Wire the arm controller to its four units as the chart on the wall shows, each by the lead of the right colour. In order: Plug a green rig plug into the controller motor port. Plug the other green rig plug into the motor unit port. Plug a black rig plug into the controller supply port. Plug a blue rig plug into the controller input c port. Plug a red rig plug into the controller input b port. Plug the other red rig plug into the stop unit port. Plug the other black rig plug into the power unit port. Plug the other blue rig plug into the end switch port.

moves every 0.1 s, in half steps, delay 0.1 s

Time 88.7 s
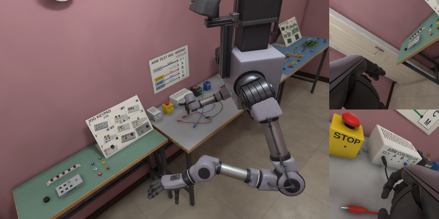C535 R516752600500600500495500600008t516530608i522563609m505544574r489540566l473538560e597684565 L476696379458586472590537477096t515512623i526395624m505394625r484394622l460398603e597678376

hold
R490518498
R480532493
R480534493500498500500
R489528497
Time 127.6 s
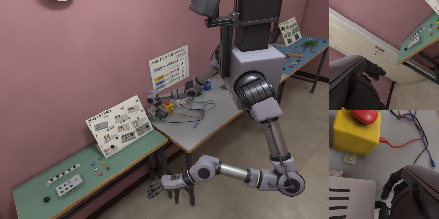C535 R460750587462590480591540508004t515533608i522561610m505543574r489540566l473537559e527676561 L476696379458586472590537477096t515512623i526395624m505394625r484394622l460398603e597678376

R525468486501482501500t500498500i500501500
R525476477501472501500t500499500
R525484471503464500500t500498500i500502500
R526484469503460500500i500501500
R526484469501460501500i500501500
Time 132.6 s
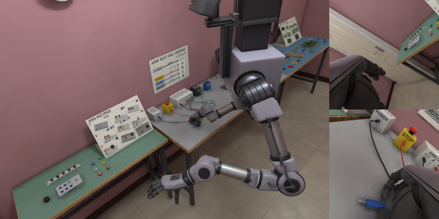C535 R528762567500600500434500575006t515531608i522561610m505543574r489540566l473537559e619680541 L476696379458586472590537477096t515512623i526395624m505394625r484394622l460398603e597678376

R501502501t500503500i499495500
Ri499495500
Rt500503500i499495499
Rt500499500i500499499
Rt501502499i500497498r500500499
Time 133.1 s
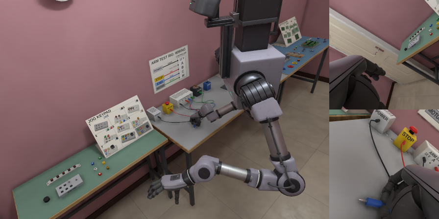C535 R528762567500600500434500575000t515536609i521553610m505543574r489540566l473537559e619680541 L476696379458586472590537477096t515512623i526395624m505394625r484394622l460398603e597678376

Rt501505498i499494497m500500497r500500497l500500498
Rt501509496i499491495
Rt501511495i499490494m500500497r500500497l500500497
R500496500t502511495i499490494m500500497r500500497
R500488500m500500497l500500498
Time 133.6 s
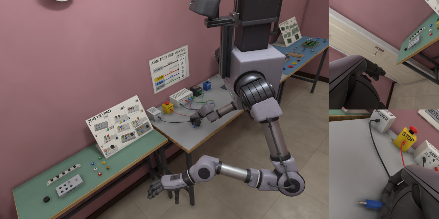C535 R528762567500600500434500575000t514537608i521551609m505543571r489540563l473537557e619680541 L476696379458586472590537477096t515512623i526395624m505394625r484394622l460398603e597678376

R500474500500506500500t503511495m500500497r500500497l500500498
R500460500500514500500t502510496i499492495m500500497r500500497l500500498
R500446503500524500500t502507497i499495497m500500497l500500498
R502438511500530500500t502504498i500496498m500501498r500501499l500501499
R511446536499536501500m500501501r500501501
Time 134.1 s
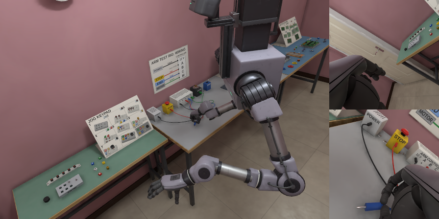C535 R528752568499600499444500583000t514537608i521551609m505543566r489540559l473537554e620679540 L476696379458586472590537477096t515512623i526395624m505394625r484394622l460398603e597678376

R521462565500540500500
R529482585500540500500
R528494593500540500500t502505498m500500502r500500501l500500501
R529498598500540500500
R531498599500540500500
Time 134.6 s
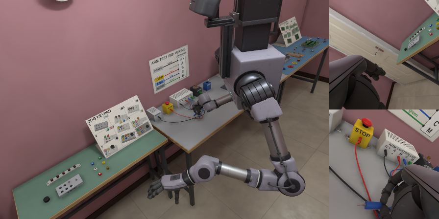C535 R535745587498600499477501597000t514536608i521551610m505544568r488541560l473538554e620672565 L476696379458586472590537477096t515512623i526395624m505394625r484394622l460398603e597678376

R529500598500540500500t502506498i500495497
R530500595500540500500t502507497i500494496m500500499
R528498596500540500500
R529498598501540499500t502508496i499493495m500500498r500500499l500501499
R529498598501540499500t502505498i500495497
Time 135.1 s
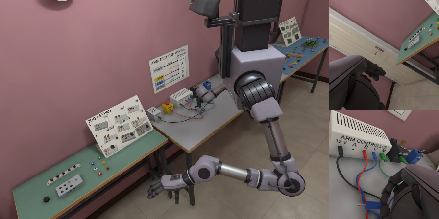C535 R542745613496600499514502599000t514537608i521551609m505544568r488541560l473538555e612656592 L476696379458586472590537477096t515512623i526395624m505394625r484394622l460398603e597678376

R529500598500540500500
R528502596500540500500m500500501r500500501l500500501
R527504592500540500500
R523510576500536500500
R520516560500530500500
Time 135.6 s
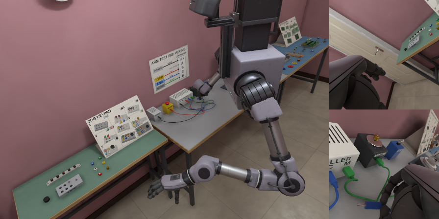C535 R550746639495600500549502587000t514537608i521551610m505544567r488541561l473539555e601645606 L476696379458586472590537477096t515512623i526395624m505394625r484394622l460398603e597678376

R515516546501522501500
R510512529501514501500
R506508516501508499500m500499501l500499501
hold
hold
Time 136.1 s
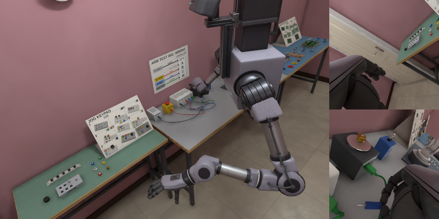C535 R553749648495600501562502578000t514537608i521551610m505544568r488541561l473539555e599649604 L476696379458586472590537477096t515512623i526395624m505394625r484394622l460398603e597678376

hold
hold
hold
B499499499
B497491490
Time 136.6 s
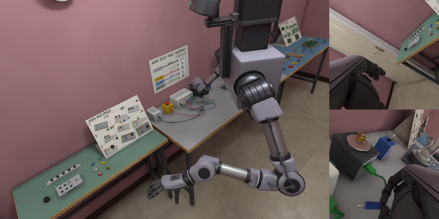C535 R553749648495600501562502578000t514537609i521551610m505543569r488541561l473538556e599649604 L476696379458586472590537477096t515512623i526395624m505394625r484394622l460398603e597678376

B492477476
B487462461
B483453452
B483452449
B485458455
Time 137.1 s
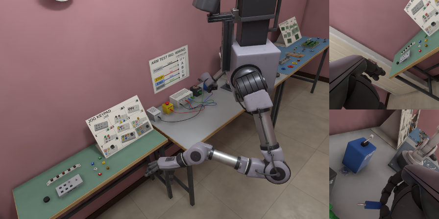C535 R579749667496600502571502570000t514537609i521551610m505543569r488541561l473538556e616649616 L470696409455586477587536466096t515512623i526395624m505394625r484394622l460398603e591678389

B490471469
B495487486
hold
hold
hold
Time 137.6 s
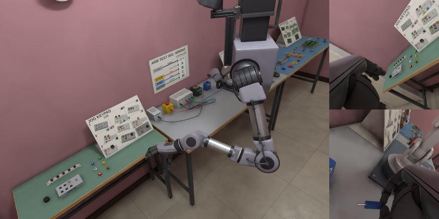C535 R597750676496600502576502565000t514537609i521551610m505543569r488541561l473538556e634649625 L469696428453586480584536460096t515512623i526395624m505394625r484394622l460398603e587678402

hold
hold
hold
hold
hold
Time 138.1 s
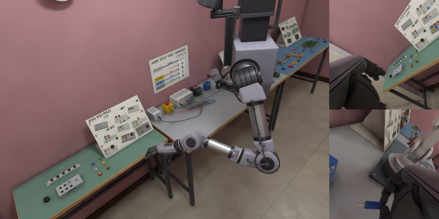C535 R597749677496600502576502565000t514537609i521551610m505543569r488541561l473538556e634649625 L469696428453586480584537460096t515512623i526395624m505394625r484394622l460398603e587678402

R494502505500508500500
R485504508500516500500
R478506512499524499500
R475508514499530499500
R469510517500536497500
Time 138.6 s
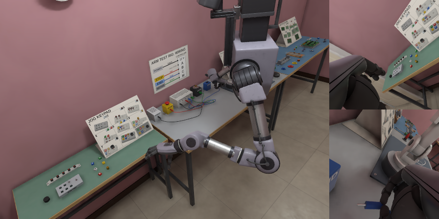C535 R593751679496600502586502551000t514537609i521551610m505543569r488541561l473538556e627656623 L469696428453586480584536460096t515512623i526395624m505394625r484394622l460398603e587678402

R467510517499538499500
R470508514499534499500
R477506516501528499500
R483506511501520499500
R487504509500512500500
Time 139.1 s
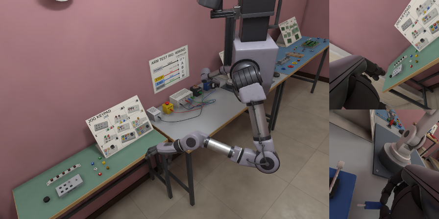C535 R586753683498600502597501525000t514537609i521551610m505543569r488541561l473538556e611667621 L469696428453586480584537460096t515512623i526395624m505394625r484394622l460398603e587678402

R490502509
R490500512
R490498512
R491498511
hold
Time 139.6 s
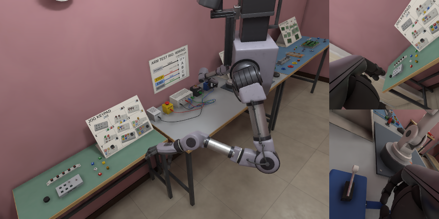C535 R583753686498600502597501523000t514537609i521551610m505543569r488541561l473538556e605669620 L469696428453586480584537460096t515512623i526395624m505394625r484394622l460398603e587678402

hold
hold
R491500505m500500501r500499501
R487498509
R483496511m500500502r500500502l500500501
R482494513r500500501
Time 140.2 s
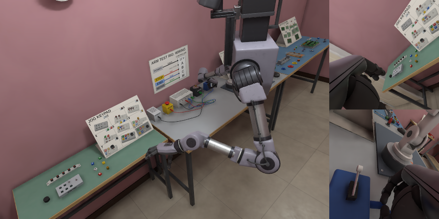C535 R582753687498600502597501522000t514537608i521552610m505543570r489540562l473538556e603669620 L469696428453586480584536460096t515512623i526395624m505394625r484394622l460398603e587678402

R484496512t502506497i499493496
R482494513
R484492515
R482492516t503507497i499491494m500500499r500500499l500500499
R481492517
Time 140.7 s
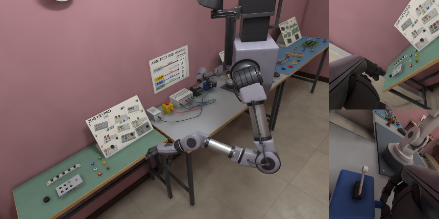C535 R581753687499600501598501522000t513538608i521553611m505543571r489541562l473538557e600670620 L470696428453586480584536460096t515512623i526395624m505394625r484394622l460398603e587678402

R479492516t504508496i499489493
hold
Ri499487492m500500499
Rt504509495i499486491r500500499l500500499
hold
R485494511t505510494i499485490m500501499
R494496505501500501500
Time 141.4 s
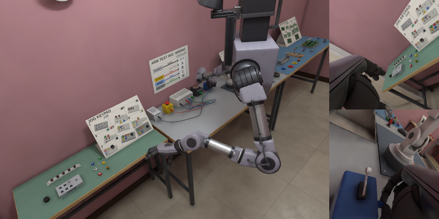C535 R581753688499600502598501522000t513539608i521553611m505543569r489541561l473538555e598670620 L470696428453586480584536460096t515512623i526395624m505394625r484394622l460398603e587678402

R501498499500500500500t503508495i499488492m500500499
R501498499t501503499i500496498m500499500
Rt499500500i500501500m500499501
Rt499499500
R500500500t500499500i500502500
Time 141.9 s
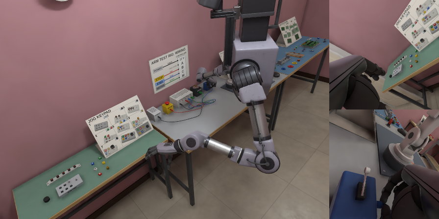C535 R581753688499600502598501522000t512538608i521555611m505543569r489541561l473538555e600670620 L469696428453586480584537460096t515512623i526395624m505394625r484394622l460398603e587678402

Rt500498500
Rt500497500i500503500
Rt501494500i501507500m500500502r500500502l500500501
Rt502495500i501506499m500500503r500500503l500500503
Rt502497500i500503499m500500504r500500504l500499504
Rt502499500i500500499r500500503
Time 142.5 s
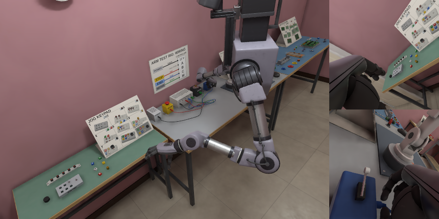C535 R581753688499600502598501522004t514533608i522561610m505543571r489541563l473538557e600670620 L469696428453586481584537460096t515512623i526395624m505394625r484394622l460398603e587678402

Rm500501502
R500496500r500500501l500500501
R503482497
R506466495500498500500t500499500i500502500
R513462491500490500500t500498500r500500501
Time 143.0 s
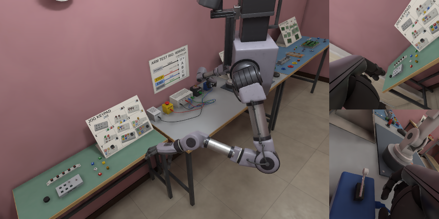C535 R581750688499600502598501522005t515532608i522561610m505544574r489540565l473537559e605667622 L469696428453586481584537460096t515512623i526395624m505394625r484394622l460398603e587678402

R521466484499482499500
R528476477497472500500t500496500i500504500
R529484476497464500500t500499500i500501500
R534486475497458500500t500496500i500504500
R534486475497460500500t500499500i500501500
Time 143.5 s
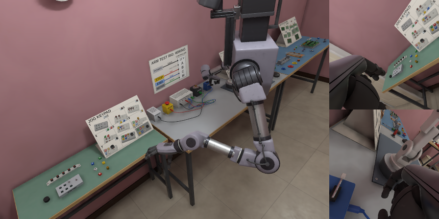C535 R588743683499600502589500545010t515529608i522564610m505544574r489540566l473537559e625652628 L469696428453586481584537460096t515512623i526395624m505394625r484394622l460398603e587678402

R528486477499464499500t500496500i500504500
R521488481499470499500t500499500i500501500
R516492485497478500500t500496500i500504500
R513496491497486500500t500493501i500506500
R507498496t500490501i501509500
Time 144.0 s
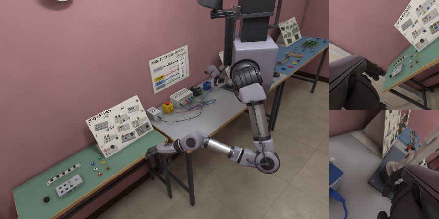C535 R594740677500600500573500568016t515525608i523568610m505544574r489540566l473537559e629634635 L469696428453586481584537460096t515512623i526395624m505394625r484394622l460398603e587678402

R500500497500498500500t501492500
hold
Rt500499499
hold
hold
hold
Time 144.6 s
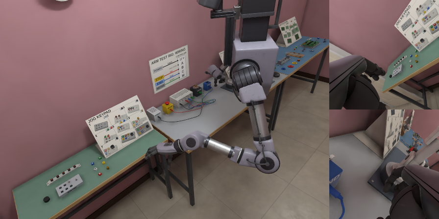C535 R595740677500600500572500569029t515516608i524577610m505544574r489540566l473537559e629633635 L469696428453586481584537460096t515512623i526395624m505394625r484394622l460398603e587678402

hold
hold
hold
R499500499
hold
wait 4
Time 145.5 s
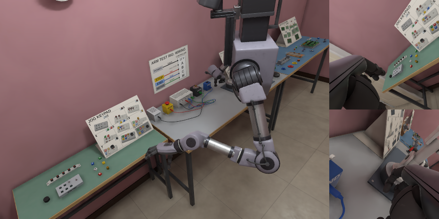C535 R594740677500600500572500569029t515516608i524577610m505544574r489540566l473537559e629634635 L469696428453586481584537460096t515512623i526395624m505394625r484394622l460398603e587678402

hold
hold
hold
hold
hold
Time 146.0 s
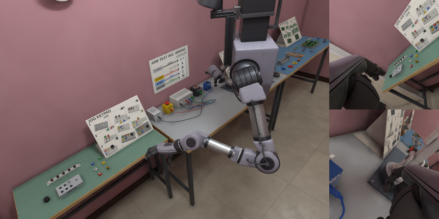C535 R594740677500600500572500569029t515516608i524577610m505544574r489540566l473537559e629634635 L469696428453586481584537460096t515512623i526395624m505394625r484394622l460398603e587678402

done
